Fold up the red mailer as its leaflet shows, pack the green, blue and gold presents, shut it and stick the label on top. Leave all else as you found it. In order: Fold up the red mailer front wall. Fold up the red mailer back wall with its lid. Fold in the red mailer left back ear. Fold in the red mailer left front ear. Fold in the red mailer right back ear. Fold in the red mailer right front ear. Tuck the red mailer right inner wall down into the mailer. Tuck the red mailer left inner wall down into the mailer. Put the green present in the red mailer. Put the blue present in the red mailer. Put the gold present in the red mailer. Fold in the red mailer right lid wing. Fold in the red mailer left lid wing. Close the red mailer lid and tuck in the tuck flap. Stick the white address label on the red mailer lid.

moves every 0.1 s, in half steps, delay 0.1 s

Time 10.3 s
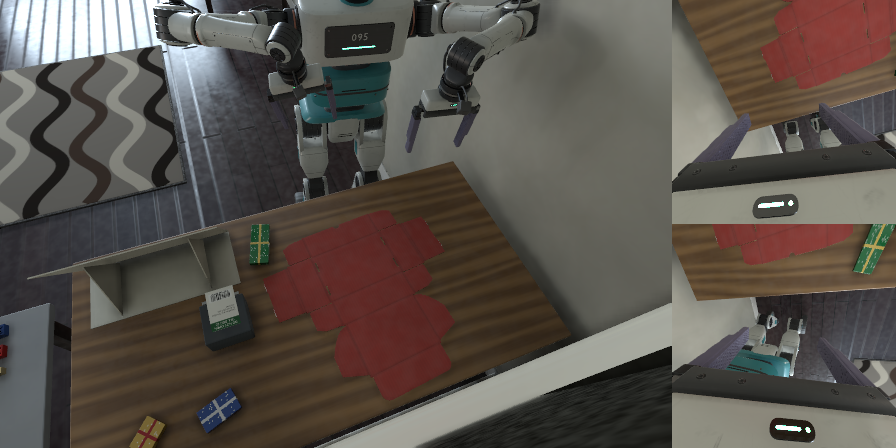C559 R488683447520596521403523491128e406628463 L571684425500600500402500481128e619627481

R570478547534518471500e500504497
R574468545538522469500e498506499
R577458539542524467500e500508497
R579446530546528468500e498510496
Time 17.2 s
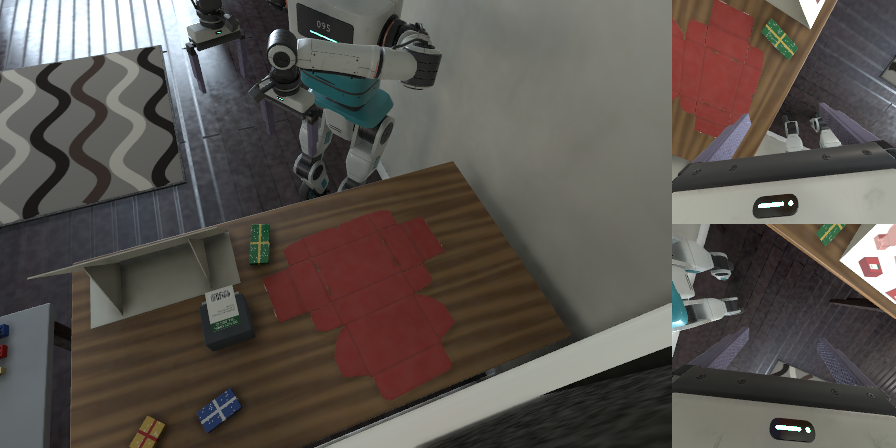C559 R420682481495600494424493435128e391622552 L474684424500600500417500556128e548627430

R494504501501500498500 B536498454
L494502498 B545498443
B552497436
R498500499 L497502500 B556497431
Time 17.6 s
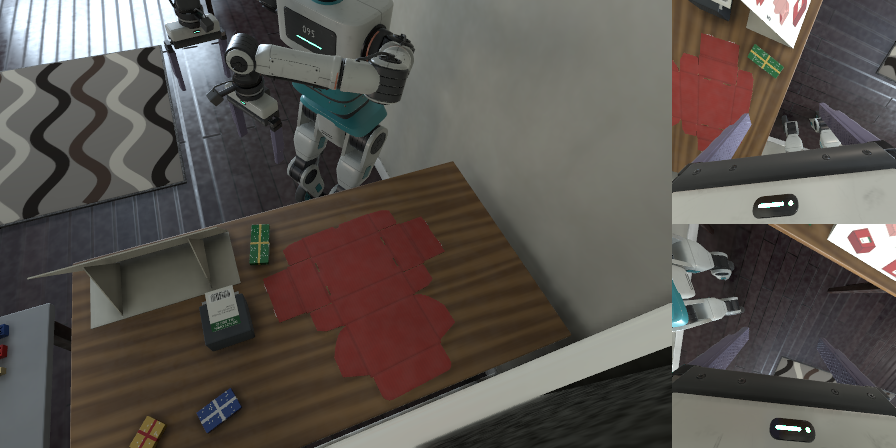C559 R403682482495600495417493445128e384622557 L450684419500600500425500566128e524627415

B557496428
B556496429
B553496433
B548497440
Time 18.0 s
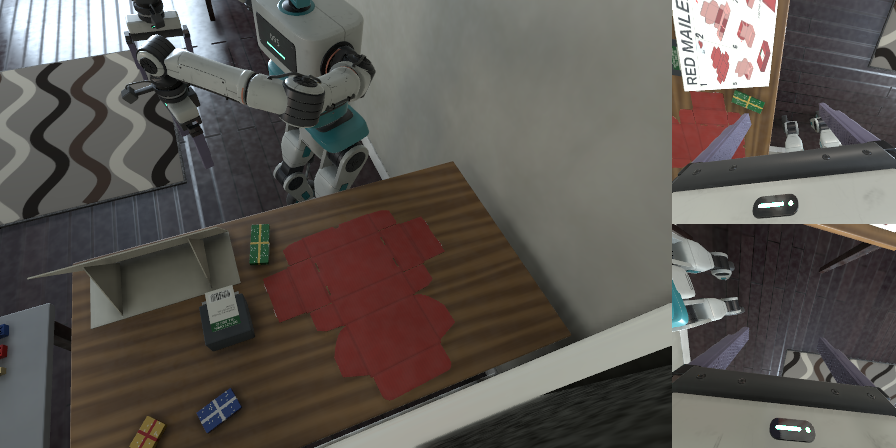C559 R376682488494600496407493465128e373622565 L408684416500600500441500581128e480627397

B540498450
L503498500 B530499462
B519499475
R504498498 B508500489
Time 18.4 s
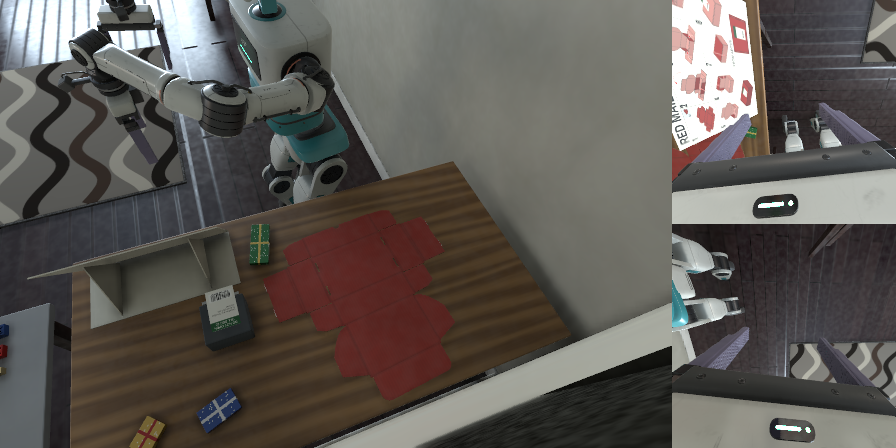C559 R357682497494600497402494480128e367622573 L377684420501600500454500589128e445627390

L504498498 B501500501
B500500510
B502500516
B503500521
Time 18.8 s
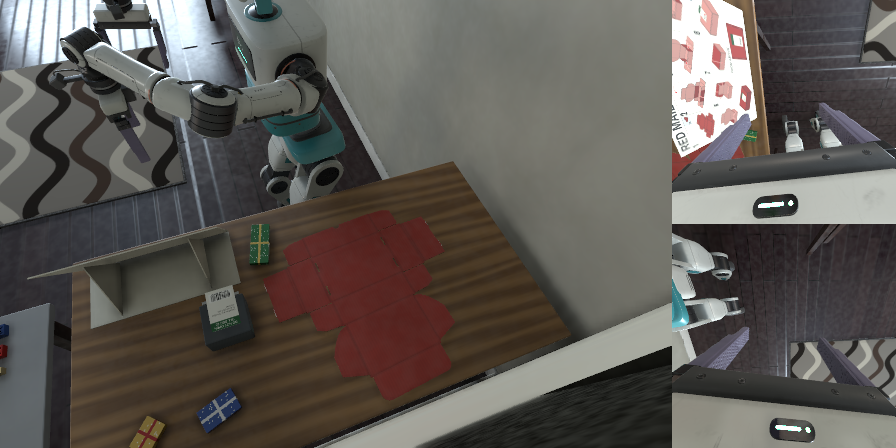C559 R356682496494600497402493480128e365622573 L376684420500600500455500589128e443627389

B504500528
R501500498 L503500500 B505500534
B505501540
B506501545
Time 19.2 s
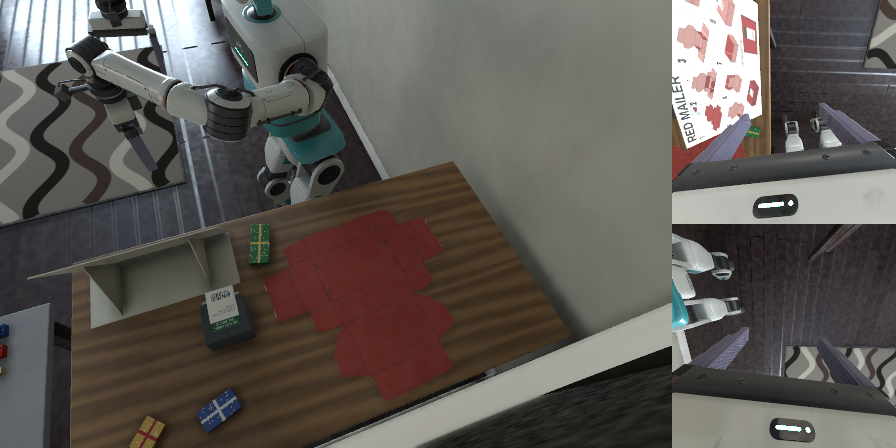C559 R355682486494600497404493472128e359622563 L382684412500600500448500585128e451627386

B507500551
L501500498 B507500556
R500500500 B508500561
R501498498 B508501565
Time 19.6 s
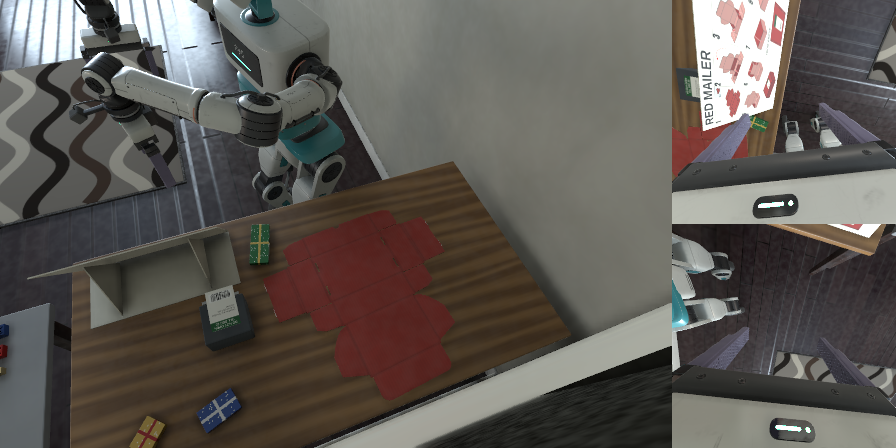C559 R357682467494600496410493458128e349622544 L395684398500600500435500576128e468627383

B509501569
R501500498 B509501573
R501500498500498500500 B509500576
B510500578
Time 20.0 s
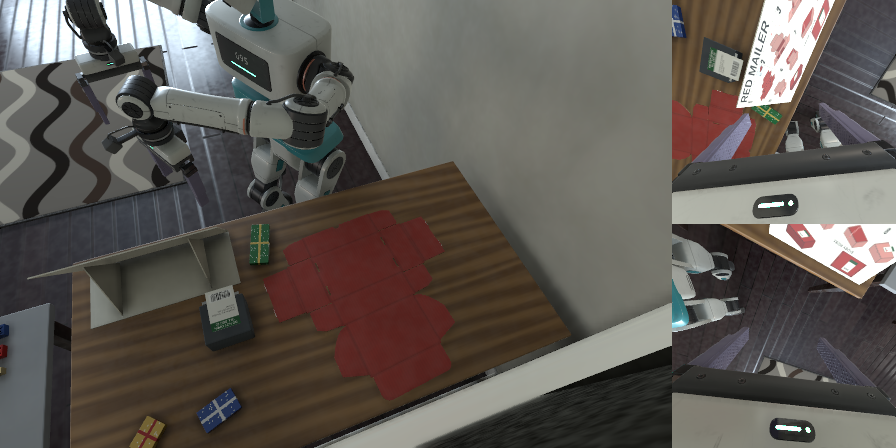C559 R365682442495600495420493440128e340622515 L416684382500600500421500561128e490627384

B510501580
B510501582
B510501583
B511501584
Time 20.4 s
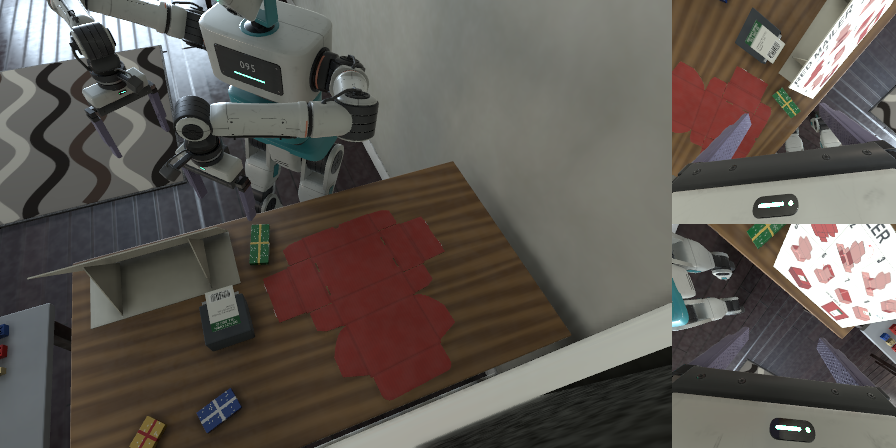C559 R380682416497600494438494422128e338622481 L444684371500600500408500540128e516627390

B511501584
B510501583
B510501582
B510500581
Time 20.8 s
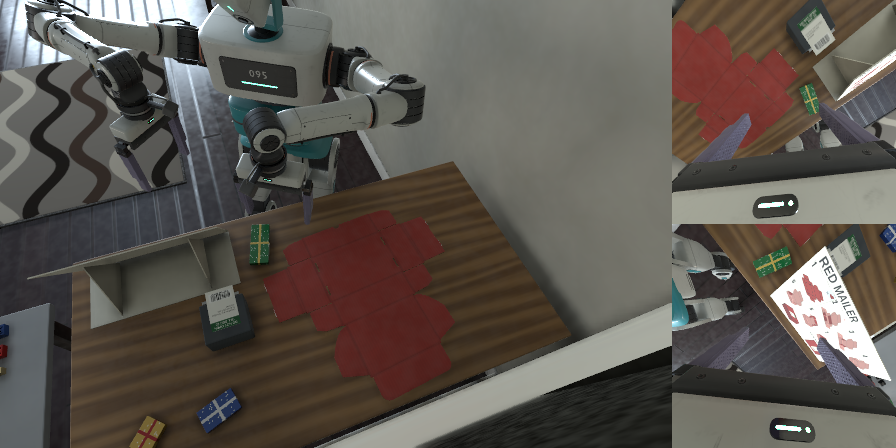C559 R402682394498600494460494408128e345622446 L476684366500600500401500515128e540627403

B510500579
L500500500 B510501576
B509501573
B509501570
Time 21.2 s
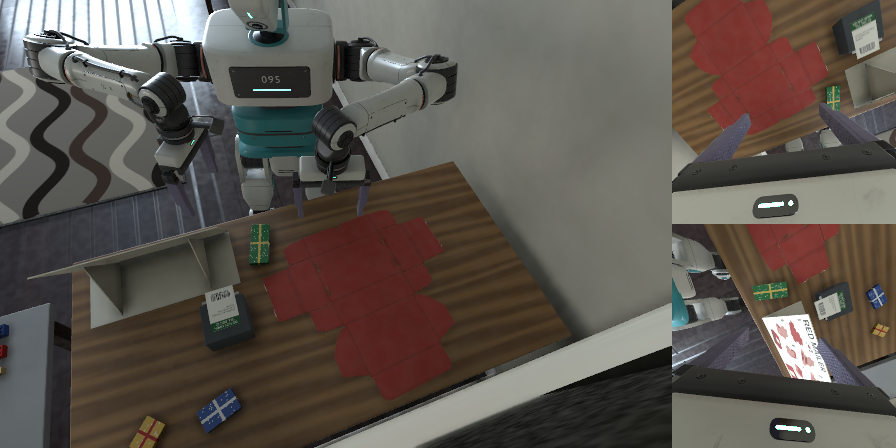C559 R427682378500600493484494402128e360622415 L505684369500600500400500491128e559627421

R499500502 B508500566
B508500562
B507500557
B507501552
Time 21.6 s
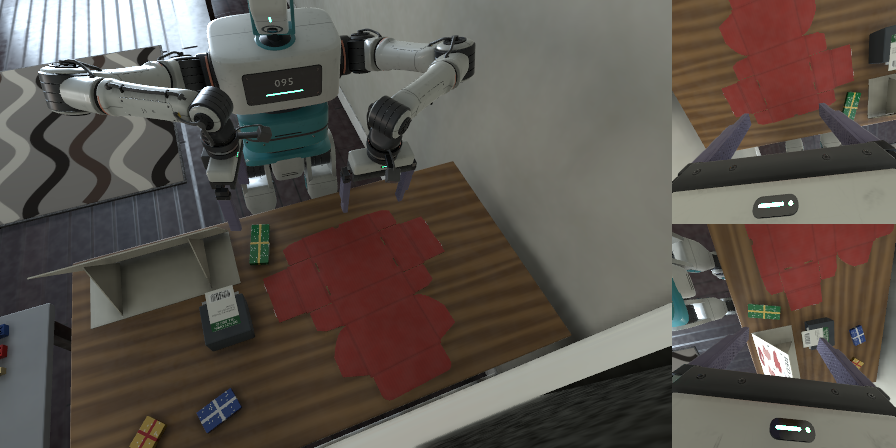C559 R451682371501600494504494400128e377622393 L529684378500600500404500470128e571627439

B506501547
L498500499 B505500542
R497500500 B504500536
B504500529
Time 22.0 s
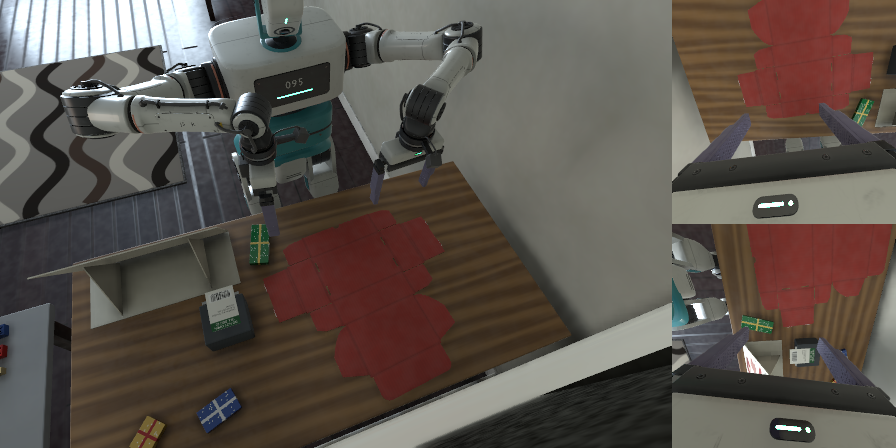C559 R469682368502600494519493402128e393622379 L546684387500600500410500457128e578627454

B503500523
B502500517
R498500499500502500500 L498500499 B501500510
B501500504
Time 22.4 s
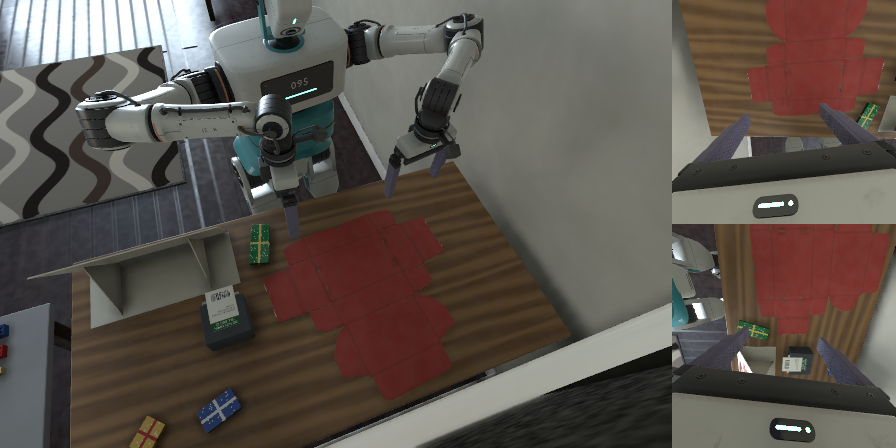C559 R478682368503600494526493404128e401622373 L553684392500600500413500450128e580627461

hold
R500500500
hold
hold
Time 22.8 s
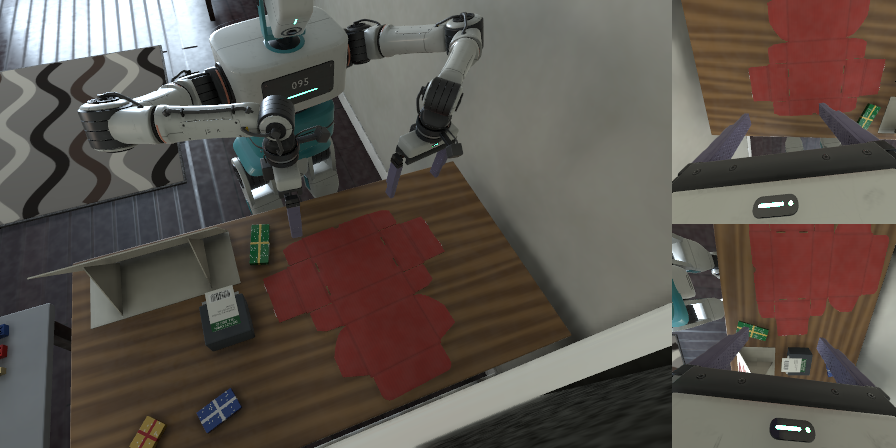C559 R478682368503600494526493404128e402622372 L553684392500600500414500449128e580627462

hold
hold
L497500500499500502500
L487502500499498507500
L477506500500496513500
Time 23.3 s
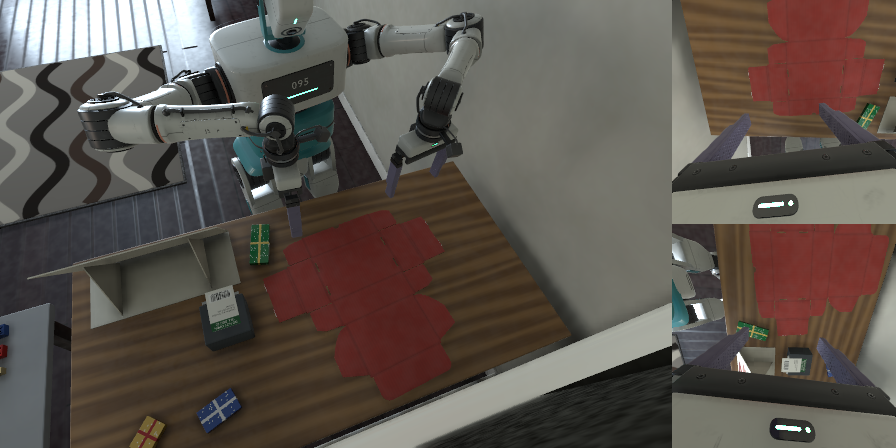C559 R478682368503600494526493404128e402622372 L553684392499600500414499449128e580628462

L464508499499494517500e505504504
L450508498498490524500e507502508
L439504499498486532500e511508512
L429502499500484538500e513512513
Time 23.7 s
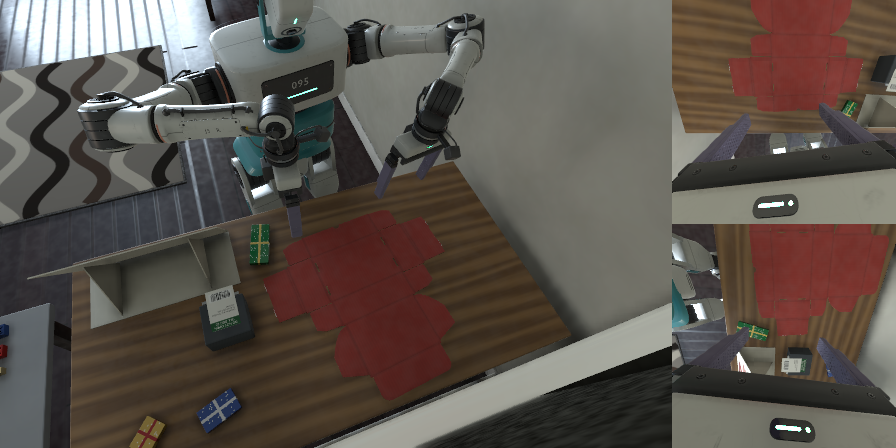C559 R478682368503600494526493404128e402622372 L544685392483599498418485444128e581629463

L419494499500480544500e514514514
L413482496504474549500e516516515
L409468495506470556500e517518517
L408456493511466560500e517520517
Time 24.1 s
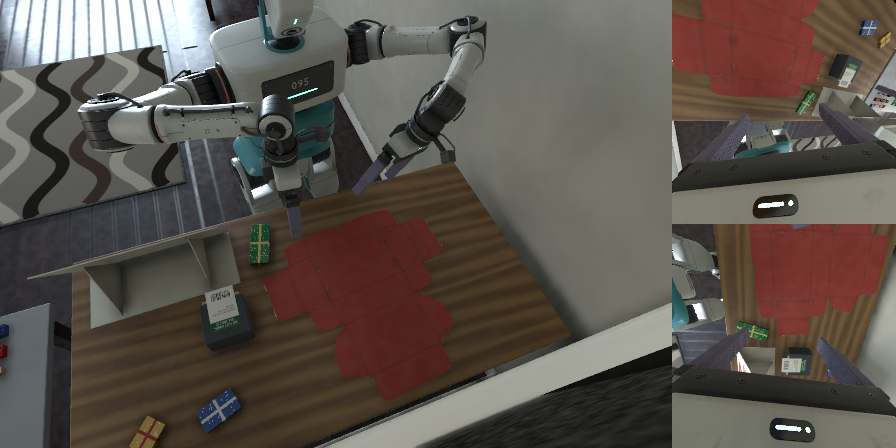C559 R478682368503600494526493404128e402622372 L526683391452587492439460431128e584631465

L415442488517462565500e519522521
L425426481520458570500e520522524
L443414472526452573500e521524528
L462408461534448576500e520526526
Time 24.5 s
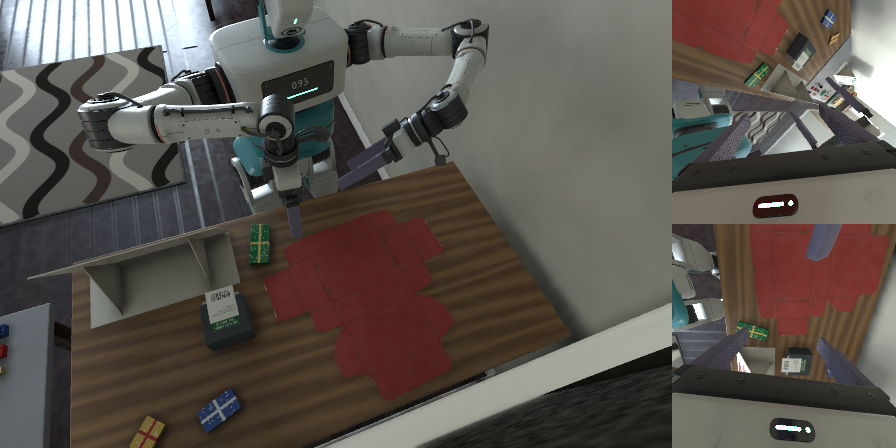C559 R478682368503600494526493404128e402622372 L508669387419556480487451414128e588635470

L485406452540448578500e520528529
L512412443547446579500e519528528
L539424436554446580500e518526532
L563446432558446581500e516528531
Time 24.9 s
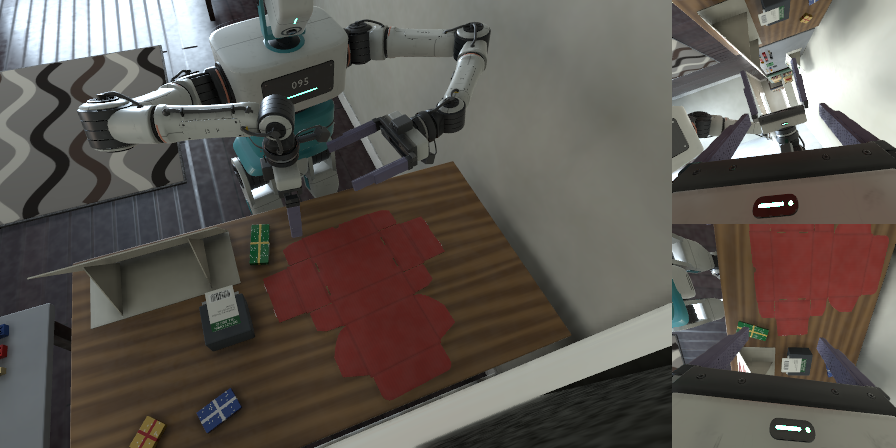C559 R479682368503600494526493404128e402622372 L507649376412514455544490411128e592641476

L584472431563446582500e516530534
L600502434568446581500e515526535
L610536437574446580500e512524530
L615570444581446581500e508518525
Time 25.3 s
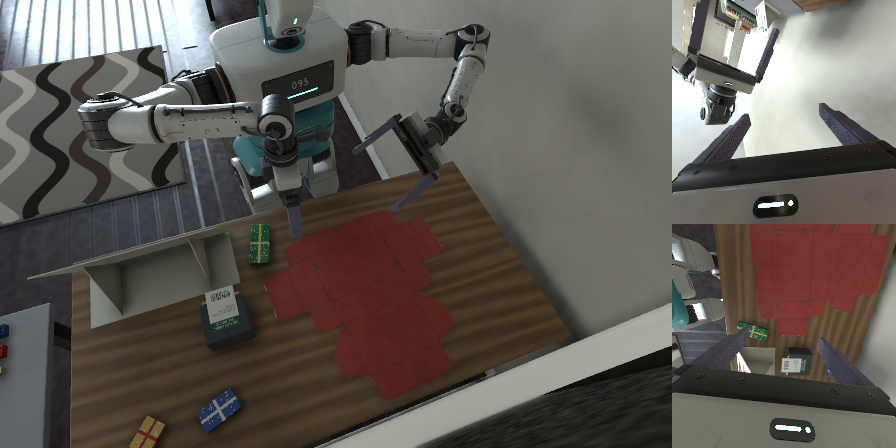C559 R479682368503600494526493404128e402622372 L527646361436495423559562448128e595646483

L609600457585446582500
L600624478584444581500e504512514
L590642503583444572500e504514514
L582656533582448564500e505514517
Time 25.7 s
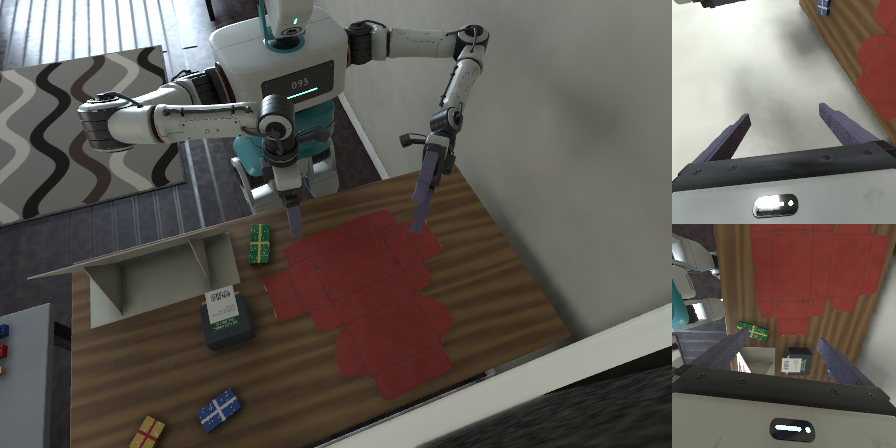C559 R478682368503600494526493404128e402622372 L550670355470520407511598517128e596649488

L571662562578450553500e505512522
L559658586573454544500
L542646601569460538500
L524630610568464534500
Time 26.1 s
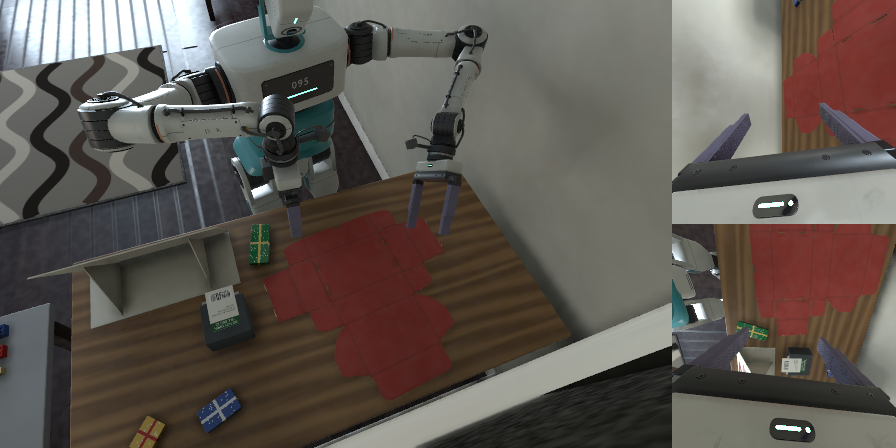C559 R478682368503600494526493404128e402621372 L564704370486561422460568561128e597652493

L509608613563468530500
L498588611557474525500
L491570606551478523500
L487552595543482520500
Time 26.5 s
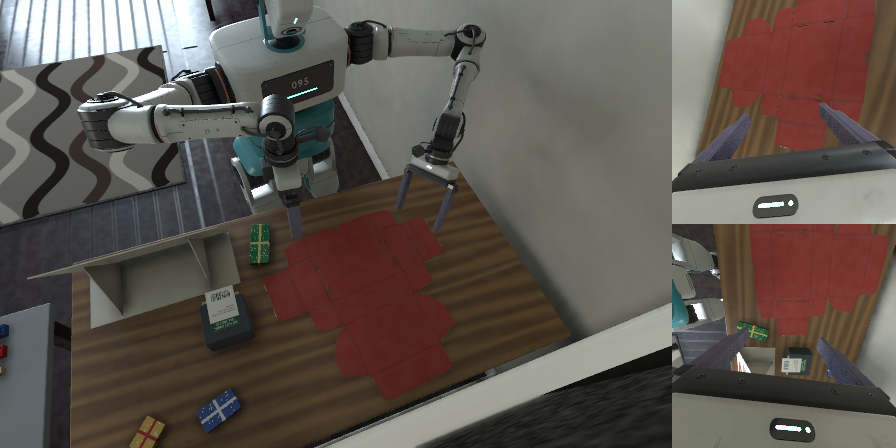C559 R478682368503600494526493404128e402622372 L565727395482586452433525570128e597654498

L486538581539486516500
L486526566531490512500
L488518550524492509500
L492510532515494507500
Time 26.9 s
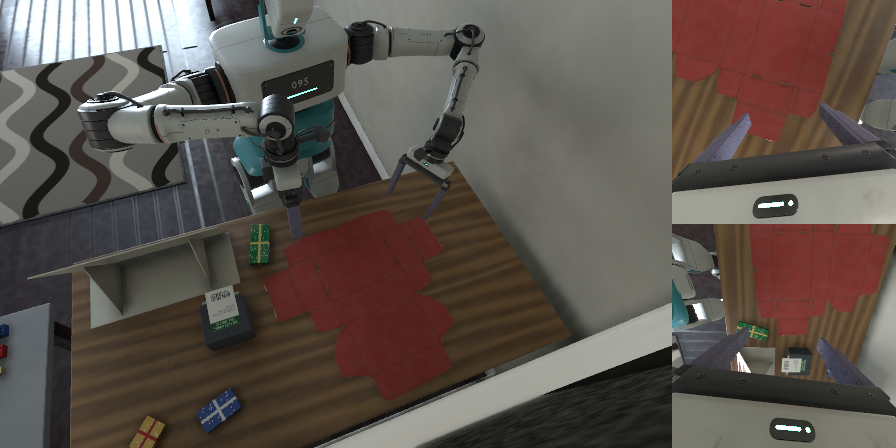C559 R478682368503600494526493404128e402622372 L561734412475593473424498565128e598655500

L496504517507498503500
hold
hold
hold
R524538502500500500462
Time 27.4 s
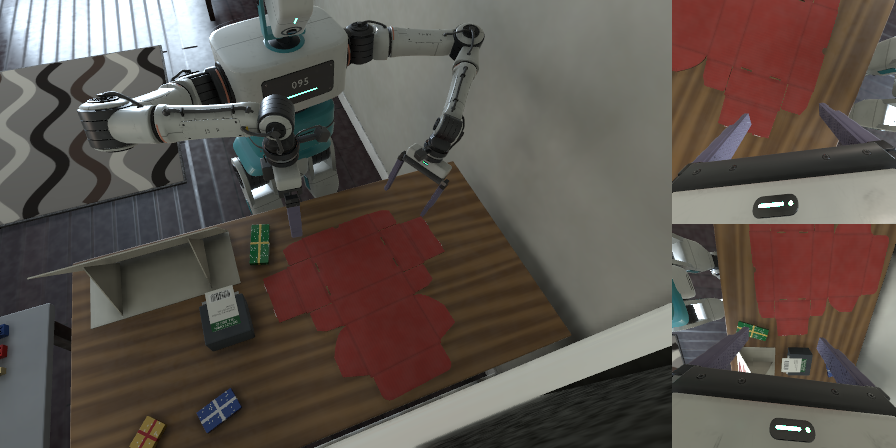C559 R478682368503600494526493404128e402622372 L560735415473594478423493564128e598656501

R549576503
R559592504 L501502498
R559588504e559524484
R556588504e560526487
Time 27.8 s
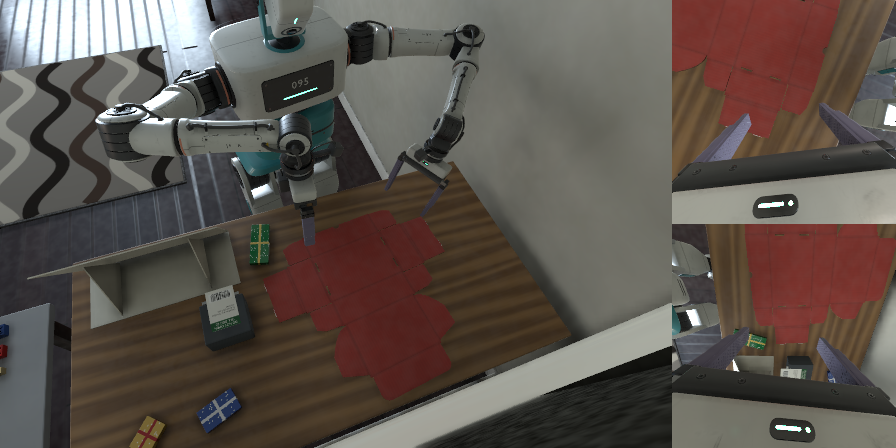C559 R487695368502600494526494404128e411626369 L560735415473594478423493564128e598656501

R556586504e560532487
R559588504e561538488
R557588502e563540492
R557588502e562544496
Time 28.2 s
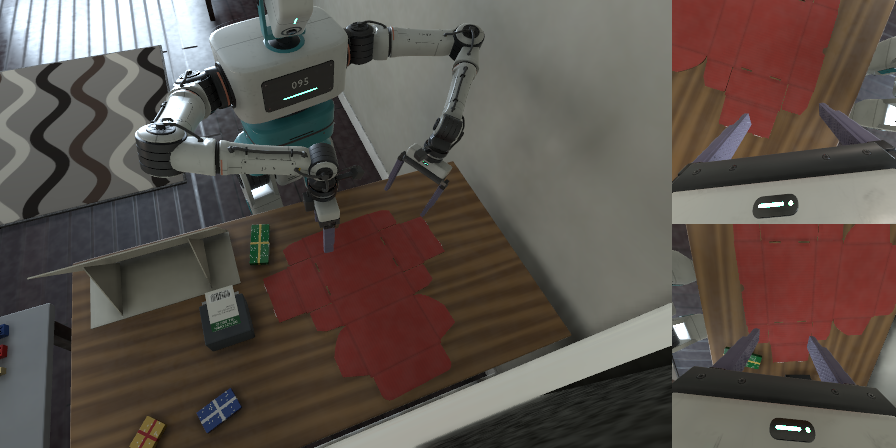C559 R499715370502600494526494404090e425632367 L560735415473594478423493564128e598656501

R557588502e564546500
R559586504
R554580503
R532550502500498497500
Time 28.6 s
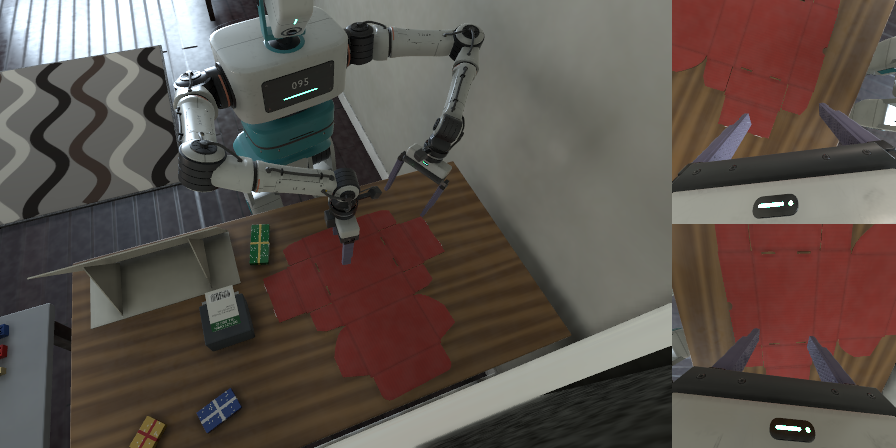C559 R512734371502600494526494404090e440643367 L560735415473594478423493564128e598656501

R510516500
hold
hold
R501538498503500503500
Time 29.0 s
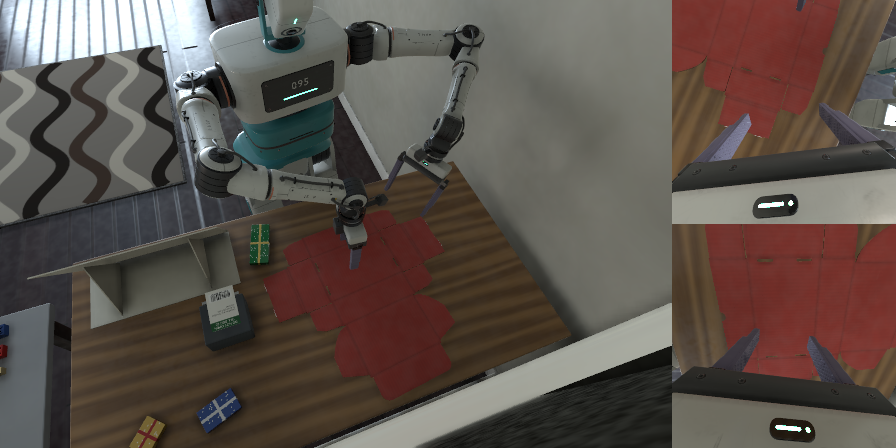C559 R516741371503600494527494404090e444648368 L560735415473594478423493564128e598656501

R501576498509500505500
R500588500509500505500e522554505
R500578500506500502500e519544505
R500562500 Le500494500
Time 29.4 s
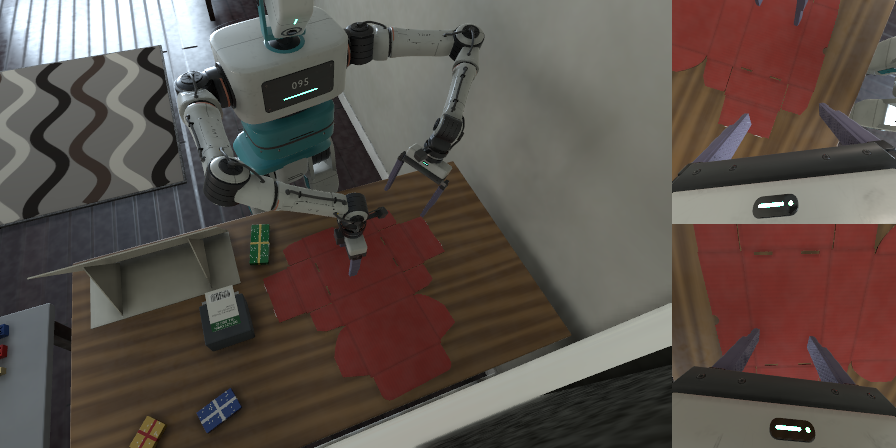C559 R516753371500600499527499404090e447656368 L560735415473594478423493564128e598656501

R502542504
R511520519498492499500
R520510539500484500500
R524510553500480500500
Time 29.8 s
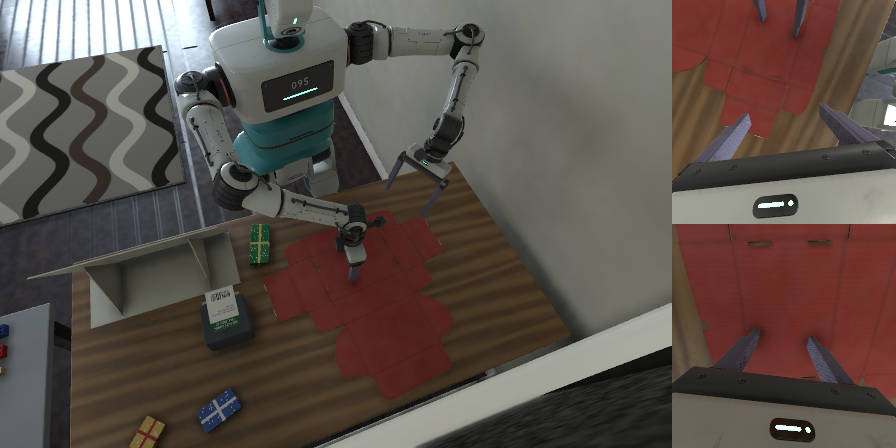C559 R517762372500600500529500404090e450661370 L560735415473594478423493564128e598655501

R524510556500478500500
R524510556500478500500
R526510557500478500500
R526510557500478500500
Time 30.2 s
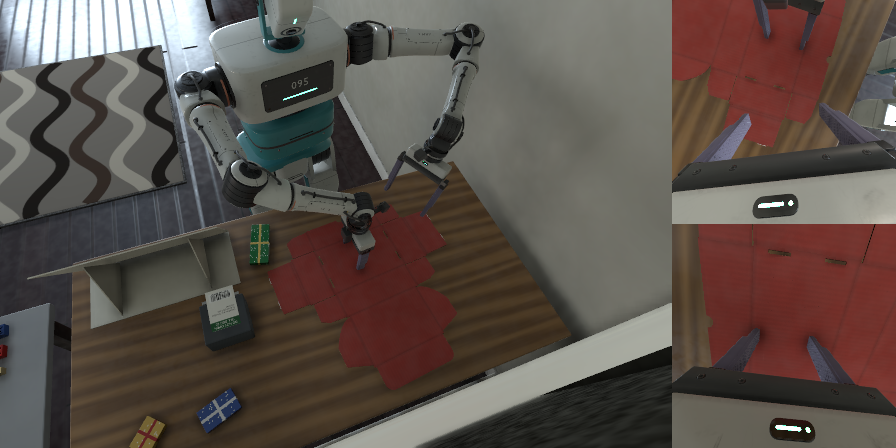C559 R522762382500600500543500410090e455662372 L560735415473594478423493564128e598655501

R526510557501480498500
R524510556501480498500
R526510554500478500500e532500524
R527510555500478500500
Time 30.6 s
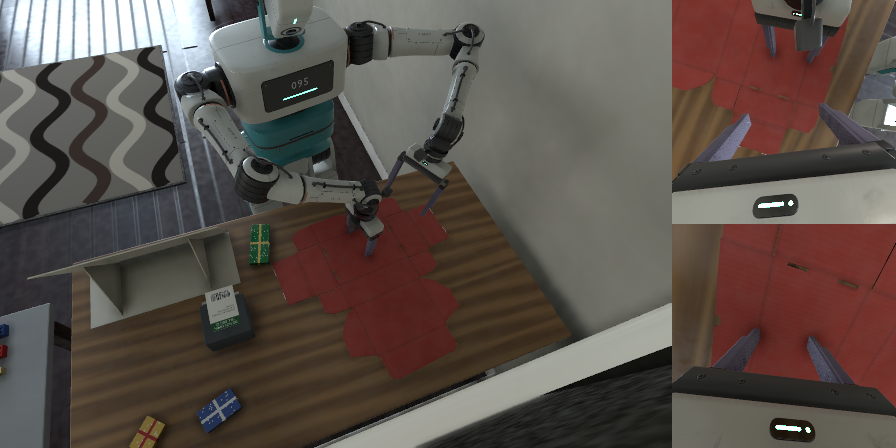C559 R527762393500600500556500417090e461663376 L560735415473594478423493564128e598655501

R527508553501480498500
R517500537501488498500
R503486518
R486452514
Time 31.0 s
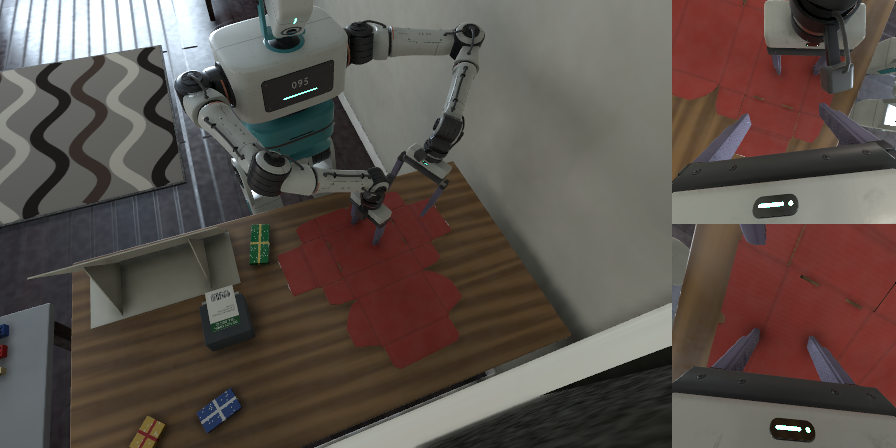C559 R531762402500600500566500425090e467663381 L560735415473594478423493564128e598655501

R468424518503500500500
R443428529506500502500e457446470
R426446538510500503500e450452470
R418458541512500504500
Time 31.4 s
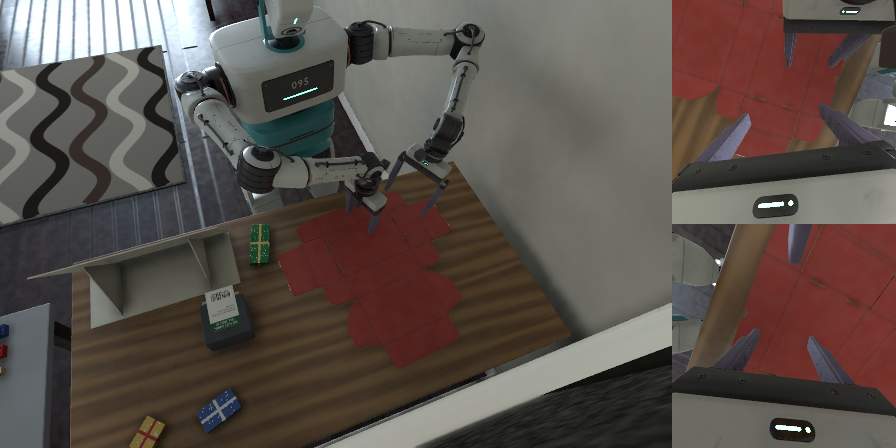C559 R524749407500600502567502425090e461654376 L560735415473594478423493564128e598655501

R414462543511500506500
R414462543509500505500
R419466540509500505500
R449480525
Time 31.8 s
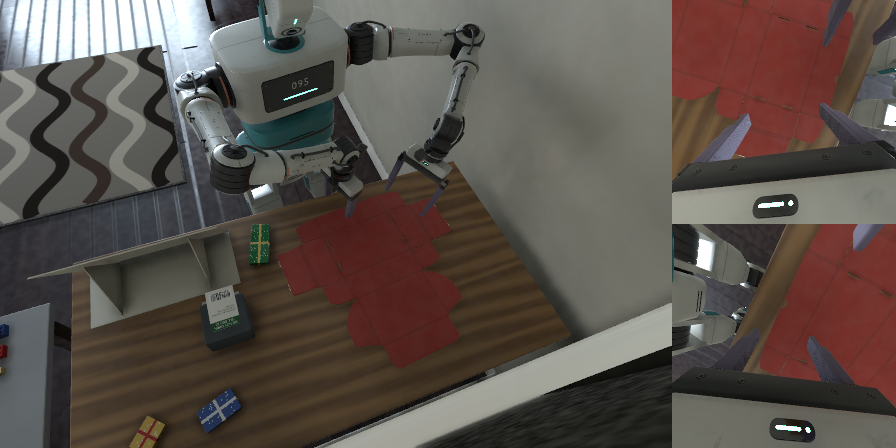C559 R506740415498600509567508426090e449647370 L560735415473594477423493564128e598655501

R482492509503500503500
hold
R501502498
hold
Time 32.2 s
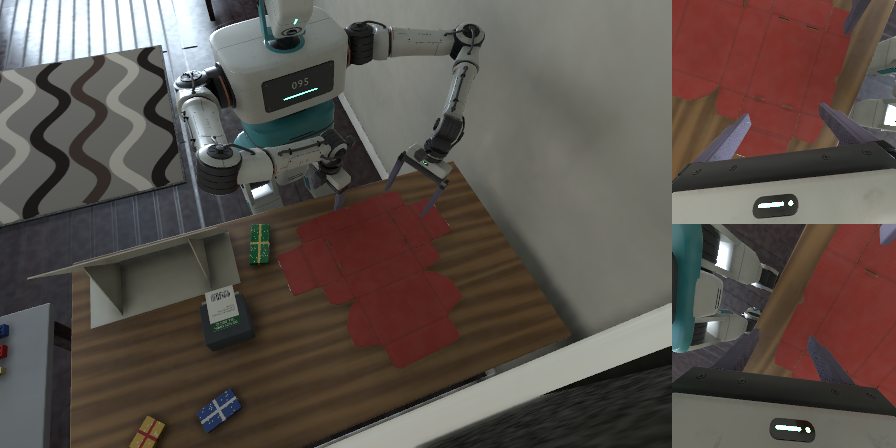C559 R499738419496599512566511426090e445646368 L560735415473594478423493564128e598655501

hold
R501512496501508498460 L481510482501512506460
R503524490501514498460 L462520467502522510460
R503530484501518498460e491508495 L454524458501526511460
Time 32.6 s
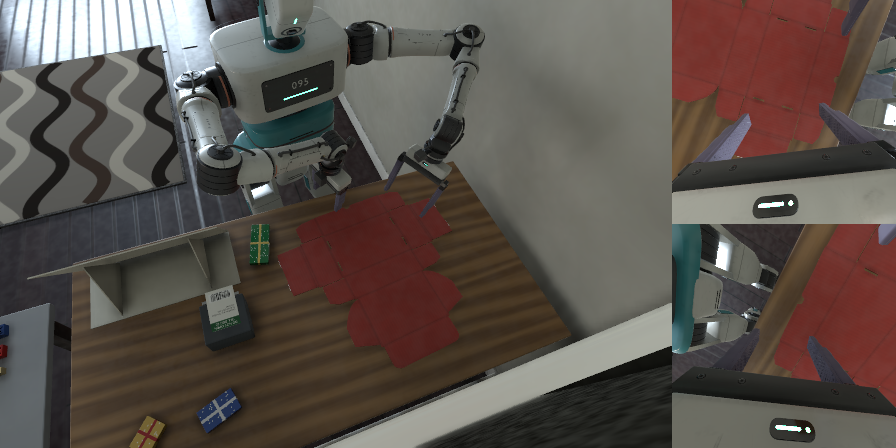C559 R499739418497599512565511425090e445647368 L559736414471593479426492566128e598656498

R501530486501518498500 L456524459501526511500
R503528487500518497460 L456522462501524511500
R503528487500518497460 L456522462501524511460
R503528487501518498460 L456524459500524513460e477522430
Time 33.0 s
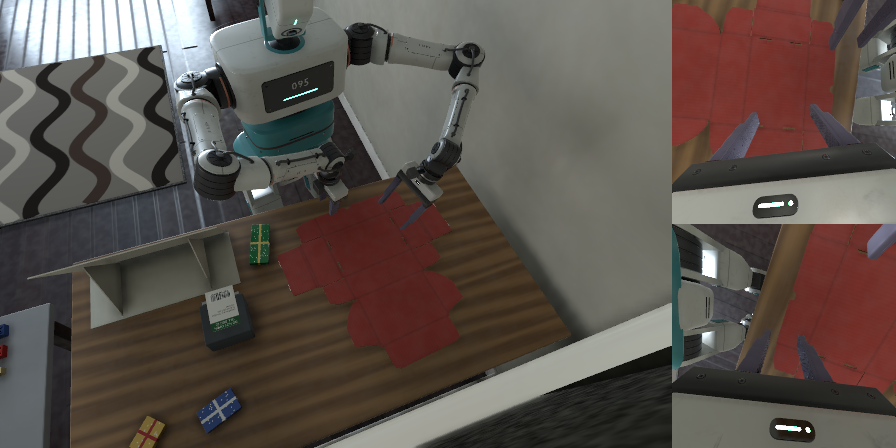C559 R500745415499599513554511417050e443650367 L549741404459591487441485579088e596660483

R501528486501518498460 L456524459500526513460
R502528488500518497500 L457524460501526511460
R503530490500518497464 L456524459500524510460
R502534491501514498500 L454524458499518507460
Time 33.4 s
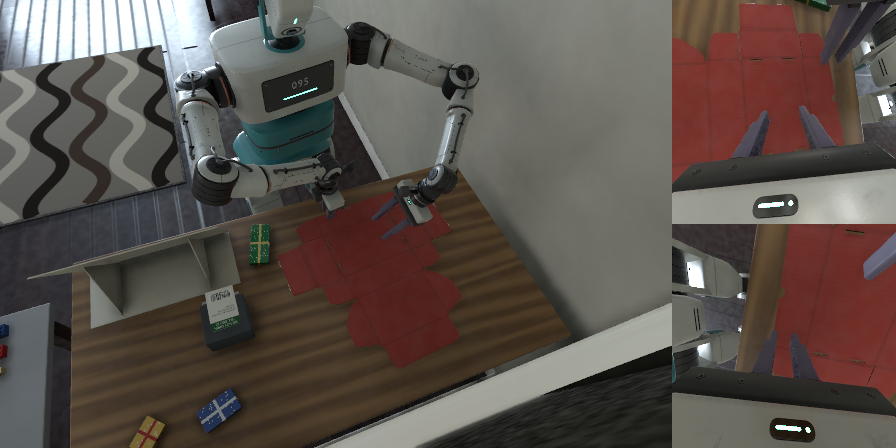C559 R501751412503599513542511410014e441653366 L540747395449586497460479589048e590666467

R501534493501508498500 L454528458501512506460
R500532497 L461538463500506503464
R500530497 L471548472e466526465
R500524500 L486548486e478520480
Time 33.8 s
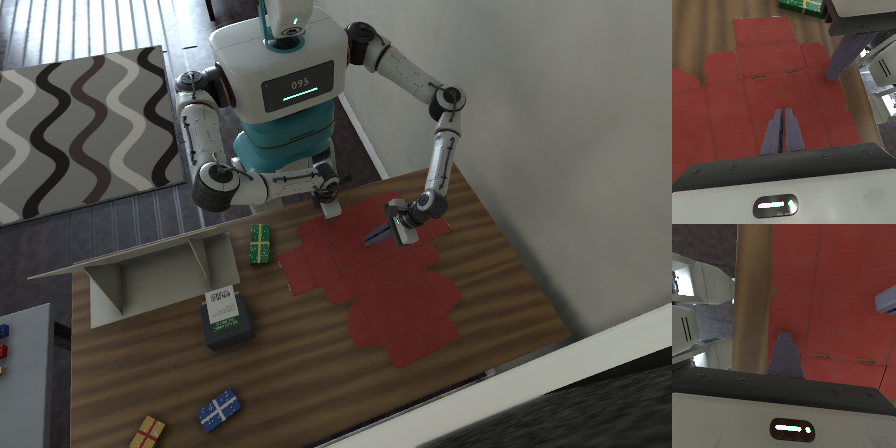C559 R501759411505599514536511407000e441658366 L530753386445584503471477593005e581674454

R502518501 L495538496
R502510501 L500520500
L503508500
R499508502500492500500 L507506508500490500500
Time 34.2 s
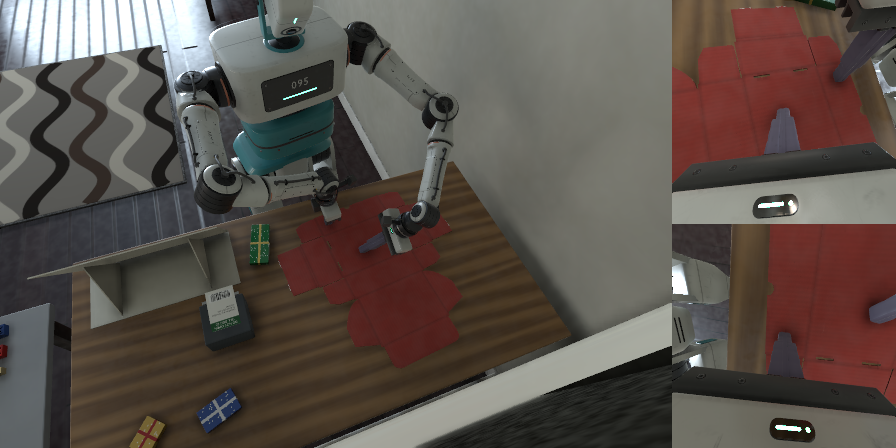C559 R501762411505599514536511407000e442660366 L528760384445584503470477593000e577677451

R497508500501482498500 L515506517500482500500
R494508498500476500500 L523508526501476498500
R494510495502474501500 L526510531503474500500
R495510493502472501500 L526510534504472498500
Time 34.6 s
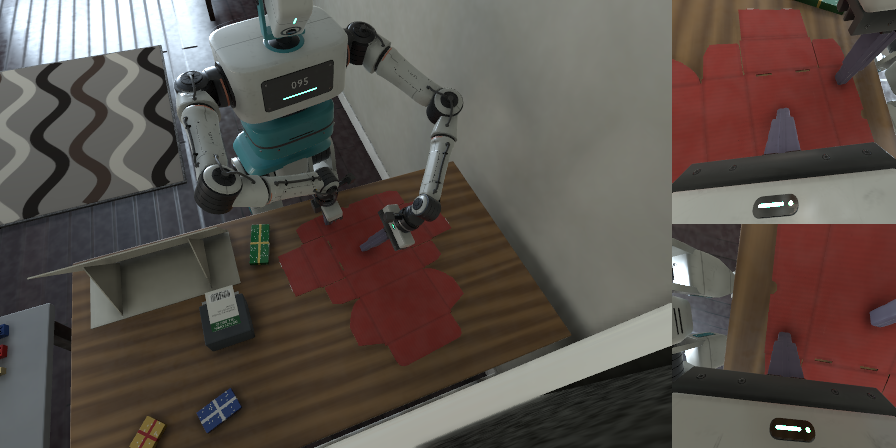C559 R500762411504599514546511412000e442660366 L530760386445583495460479589000e582676457

R496510492500472500500e504498501 L525510536504472498500
R499510489497472500500 L525510536504474498500
R500510487499472502500 L525510536504474498500e526482547
R503510487499474502500 L522508533504474501500
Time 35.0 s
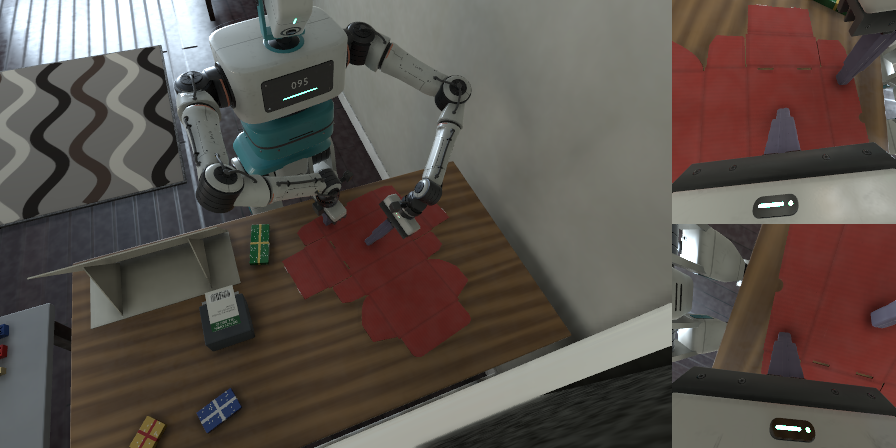C559 R500762410501599515563511423000e443660366 L534760392447583484443479579000e589675469

R503510490497478500500 L519508531504478501500
R502510491 L512508523506488499500
R501506493498496499500
R501496493 L504512508
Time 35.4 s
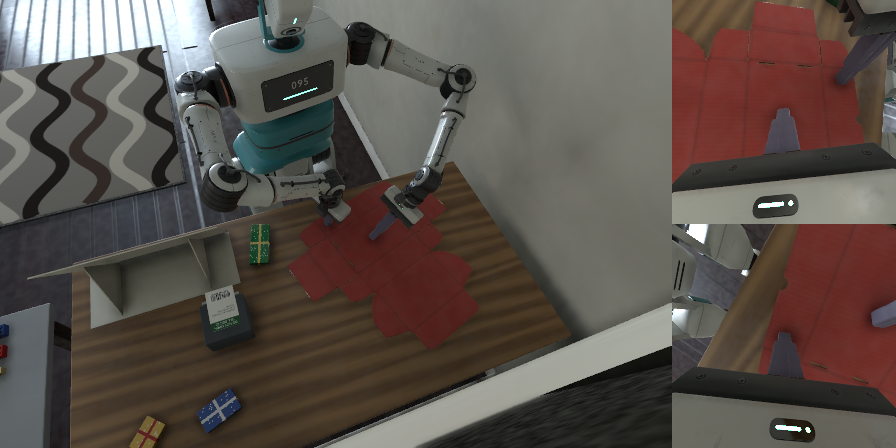C559 R501762410498599515574512433000e444660367 L537760397450583476432479570000e593672477

R500482497 L502514507
R498478519497496503500 L502514507
R497480542498494506500 L502516507
R496490553497492507500
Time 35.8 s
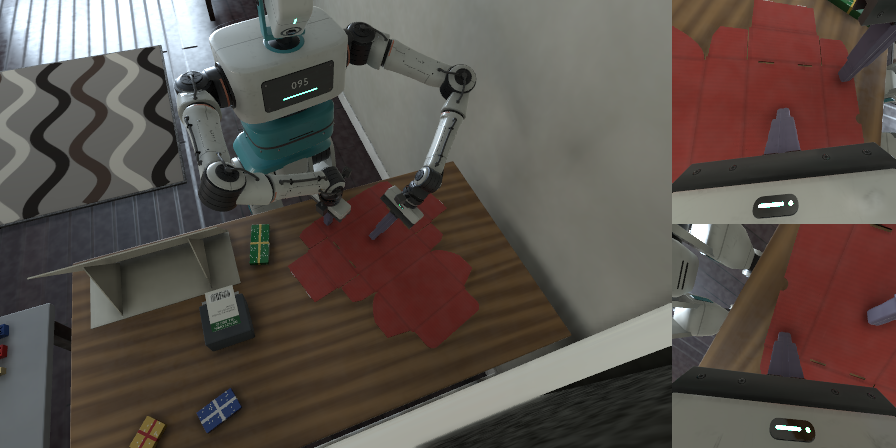C559 R500759411497599514574511434000e445658367 L537761397450583477431478569000e593672477

R495496557494492508500e551492523 L502518507
R495500560494492508500e554496526
R494502555497492507500e545500526
R496502533e526500516
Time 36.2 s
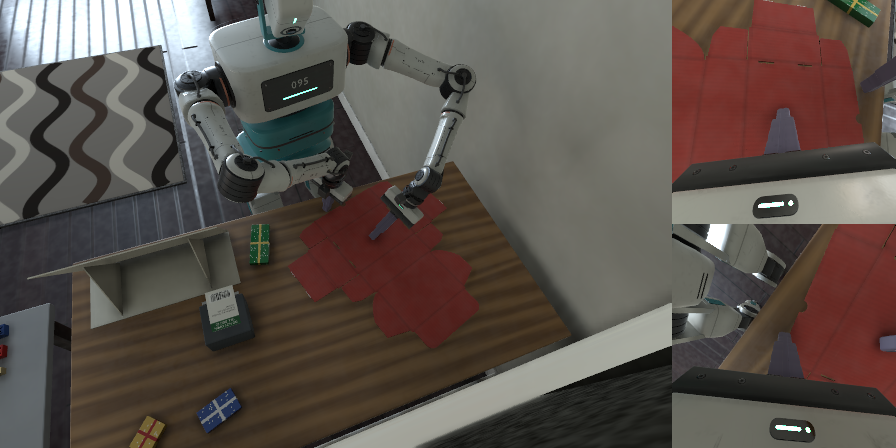C559 R499757423491599509578513438000e455657372 L537761397449583477432478569000e593672476

Le500502500
hold
hold
hold
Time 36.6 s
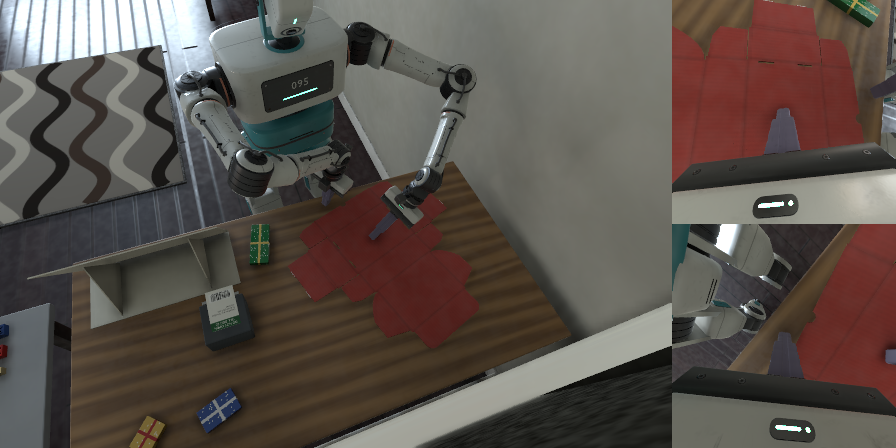C559 R498757427489599509578514439000e458656374 L537761397449583477432478569000e593672476

hold
R503500500
R504500498
hold
hold
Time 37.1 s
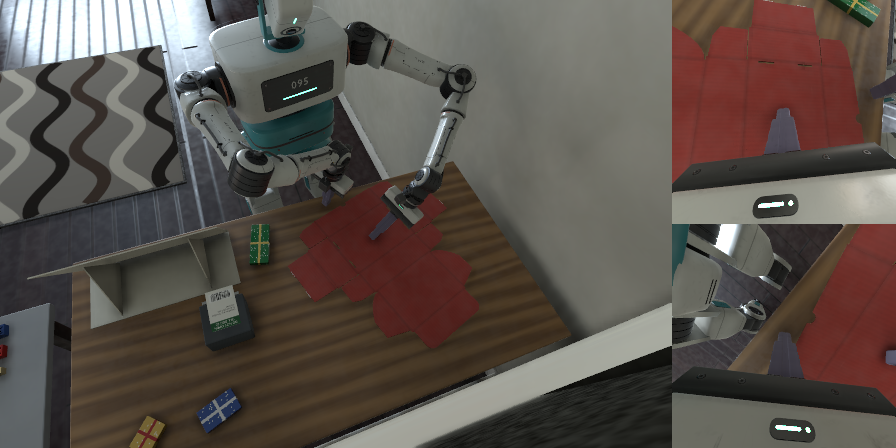C559 R499758427489599509578514440000e458656374 L537761397449583477432478569000e593672476

hold
R502500478501502498500 L502496504
R504500460504506495500 L500478500
R505500453505508494500 L489472481
